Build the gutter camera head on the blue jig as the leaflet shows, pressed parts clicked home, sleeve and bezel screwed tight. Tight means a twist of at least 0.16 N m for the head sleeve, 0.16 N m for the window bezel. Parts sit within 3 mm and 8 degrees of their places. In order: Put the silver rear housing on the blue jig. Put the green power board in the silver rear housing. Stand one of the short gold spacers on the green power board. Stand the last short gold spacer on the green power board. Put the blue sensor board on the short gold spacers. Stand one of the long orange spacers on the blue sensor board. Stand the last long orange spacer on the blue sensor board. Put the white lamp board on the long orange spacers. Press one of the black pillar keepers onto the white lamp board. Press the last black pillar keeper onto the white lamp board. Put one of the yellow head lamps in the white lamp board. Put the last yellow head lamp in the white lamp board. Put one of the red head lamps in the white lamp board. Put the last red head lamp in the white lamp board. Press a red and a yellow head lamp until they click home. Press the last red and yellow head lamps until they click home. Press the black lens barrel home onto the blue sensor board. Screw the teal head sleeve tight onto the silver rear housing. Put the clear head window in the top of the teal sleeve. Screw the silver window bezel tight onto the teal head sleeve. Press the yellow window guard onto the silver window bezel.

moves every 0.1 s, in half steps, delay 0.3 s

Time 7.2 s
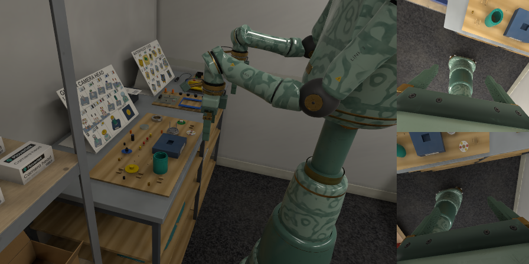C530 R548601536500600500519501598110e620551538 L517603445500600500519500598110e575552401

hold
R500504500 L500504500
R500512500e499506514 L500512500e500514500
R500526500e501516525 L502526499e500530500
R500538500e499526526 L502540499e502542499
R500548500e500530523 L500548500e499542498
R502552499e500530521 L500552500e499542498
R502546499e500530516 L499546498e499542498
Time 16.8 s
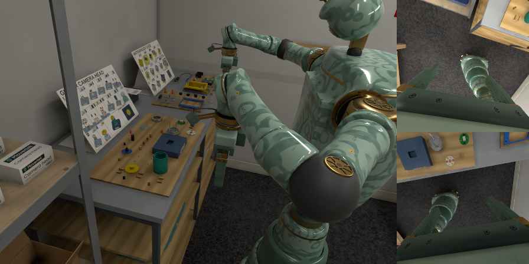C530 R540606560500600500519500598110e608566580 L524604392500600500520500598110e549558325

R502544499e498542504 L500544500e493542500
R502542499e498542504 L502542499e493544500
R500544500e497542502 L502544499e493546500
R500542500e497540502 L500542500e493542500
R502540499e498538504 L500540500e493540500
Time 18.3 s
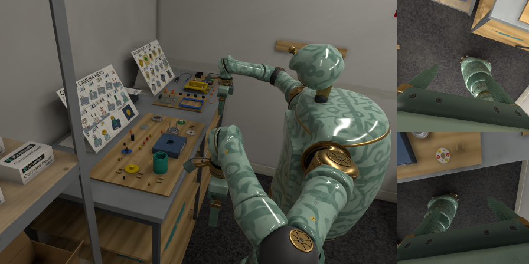C530 R540639560500600500518500598110e607599583 L524637392500600500520500598110e544592323

hold
L500500500
Re498504501 Le497502502
hold
hold
hold
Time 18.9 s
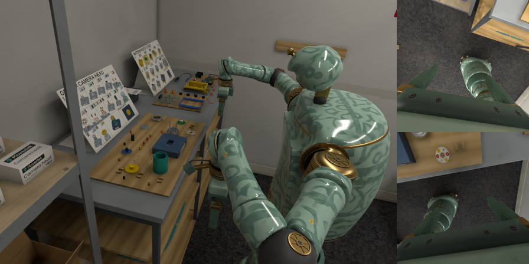C530 R540640560500600500519500598110e607600583 L524638392500600500520500598110e544593323

hold
hold
hold
hold
B503499503
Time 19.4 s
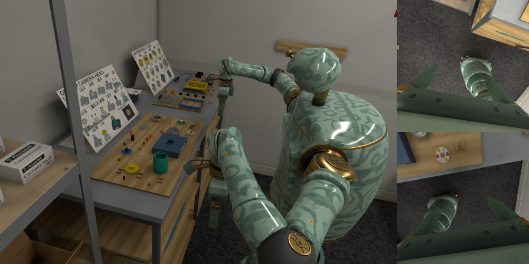C530 R540640560500600500519500598110e607601583 L524638392500600500520500598110e544593323

B508499507
B514498511
B518497515
B521497518
B524497520
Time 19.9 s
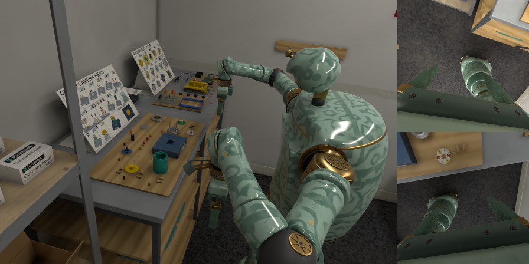C530 R538639559500600500518500598110e604601584 L523638392500600500519500598110e544593323

B526496522
B527496524
R500500500 B528496524
B528496524
B527496523
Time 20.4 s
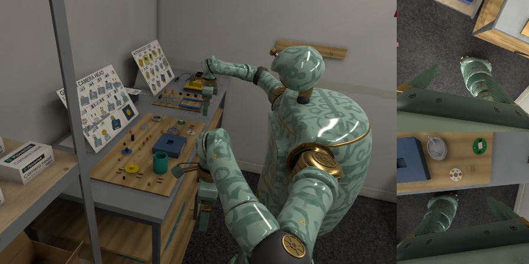C530 R519640557500600500511500599110e584601586 L516638389500600500512500599110e541593322

B525496521
B522497518
B518498516
B514498512
B509498508
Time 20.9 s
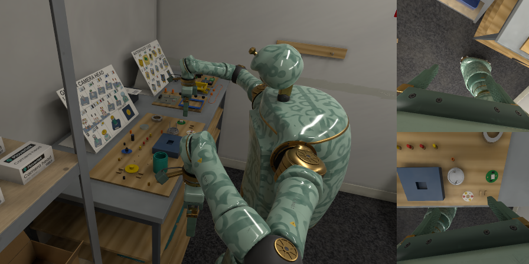C530 R495640553500600500502500600110e557601587 L506638385500600500503500600110e538593320

B505499504
hold
hold
hold
hold
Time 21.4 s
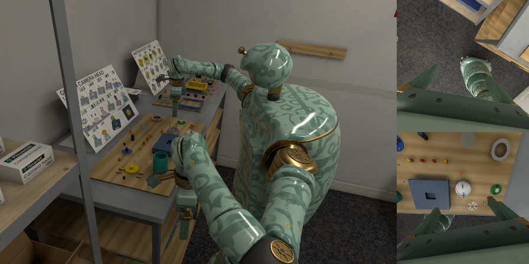C530 R485640550500600500498500600110e545601587 L502638382500600500499500600110e536593319

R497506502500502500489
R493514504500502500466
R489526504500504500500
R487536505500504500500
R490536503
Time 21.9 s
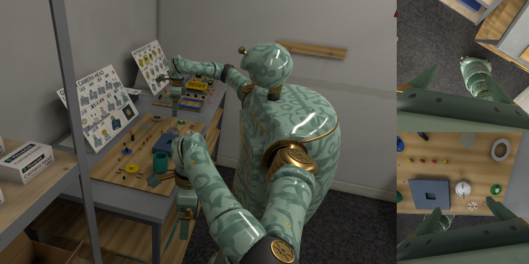C530 R484640550500600500499500600099e545601587 L503638382500600500499500600110e536593319

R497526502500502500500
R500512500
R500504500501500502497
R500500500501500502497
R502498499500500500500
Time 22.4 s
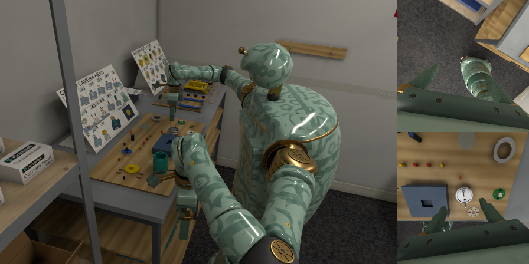C530 R482648551500600500502500600076e544603586 L503638382500600500499500600110e536593319

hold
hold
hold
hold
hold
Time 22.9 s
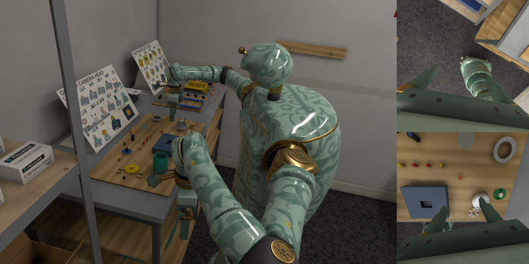C530 R482649551500600500502500600073e545603586 L503638382500600500499500600110e536593319

hold
R509500511500502500500
R518500524500504500500
R534498543500508500500
R546498556500510500500
R543500551500510500500
R531500538500508500500
R515500519
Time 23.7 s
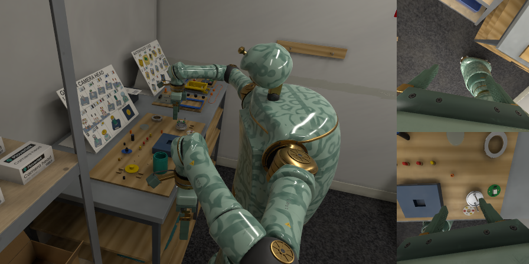C530 R487649557500600500506500600073e550601588 L502638382500600500499500600110e536593319

R506498506
hold
hold
hold
hold
hold
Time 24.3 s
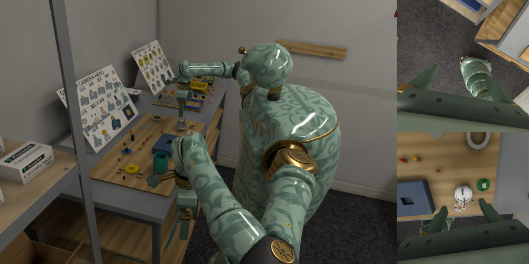C530 R492649564500600500510500599073e561597589 L503638382500600500499500600110e536593319

hold
R501512502
R499526503
R499542503
R499556503
R501562502
R502560499
R502550499
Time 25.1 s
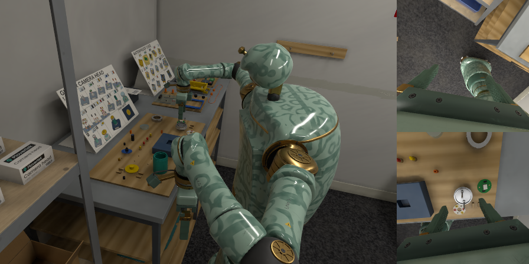C530 R492654564500600500510500599073e560598589 L503638382500600500499500600110e536593319

R500538500
R500520500
R500506500
hold
hold
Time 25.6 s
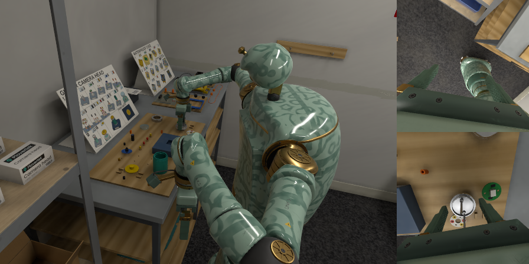C530 R492668565500600500510500599073e559600589 L503638382500600500499500600110e536593319

R503498501500500500480
hold
hold
hold
hold
hold
